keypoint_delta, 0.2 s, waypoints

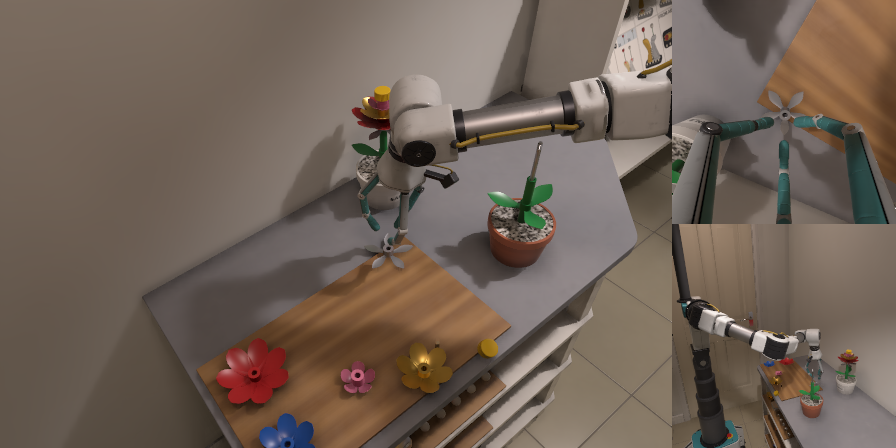R 40 736 696, -14 99 8, -77 -6 -64, 33, tips 0 -23 200, 20 11 199, -20 12 200. Base. Camera 1593, -6 71 70, 100 8 0

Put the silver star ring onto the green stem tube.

R483520508527500479534506485t500500500i500500500m500500500
